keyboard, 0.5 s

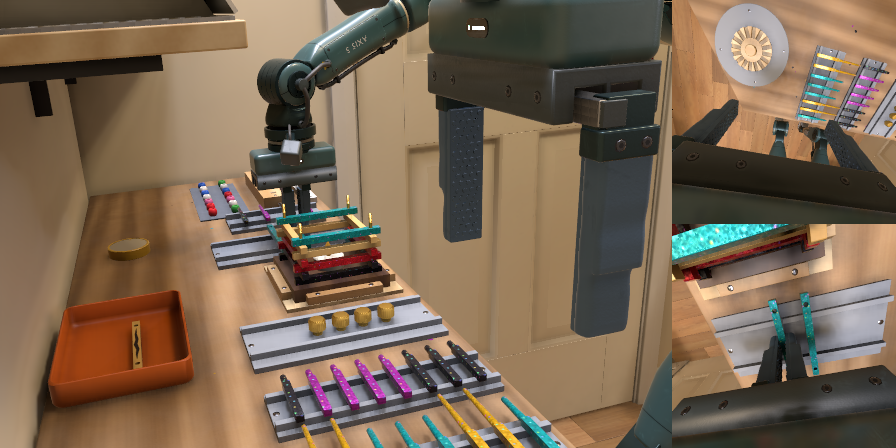R -70 305 884, 1 100 0, -96 0 -29, 7. L 82 120 298, 0 100 0, -28 0 96, 110. Base. Camera 322, -2 32 95, 100 6 0

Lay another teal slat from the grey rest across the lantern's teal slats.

R> d5 r83 s7 x7
